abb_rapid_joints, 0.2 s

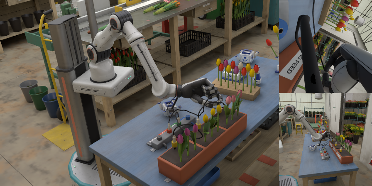R joints 24 44 100 -32 -69 -35, 841 -171 157, 93 -31 -18, 33 94 5, 0, tips 22 53 155, 26 78 158, 9 64 88, -14 61 79, -32 60 71. Torso joints 517. Base. Camera 1178 -1551 997, -43 77 -47, 89 44 -11
MoveAbsJ [23.6,44.4,100.0,-32.5,-68.9,-35.1], vmax, fine, tool0;
g_MoveTo 0.0;
Set_thumb [21.8,53.5,155.2];
Set_index [25.8,78.4,157.9];
Set_middle [9.1,64.0,88.0];
Set_ring [-14.5,61.4,78.6];
Set_little [-31.7,59.6,71.2];
Set_torso [516.8];
Set_base [0.0,0.0,0.0];

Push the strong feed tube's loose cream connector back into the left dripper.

MoveAbsJ [23.6,44.4,100.0,-32.5,-68.8,-35.1], vmax, fine, tool0;
g_MoveTo 0.2;
Set_thumb [28.8,83.0,137.7];
Set_index [32.3,50.4,138.4];
Set_middle [9.1,64.0,88.9];
Set_ring [-14.8,61.2,78.5];
Set_little [-31.0,59.6,71.2];
Set_base [0.0,0.1,0.0];
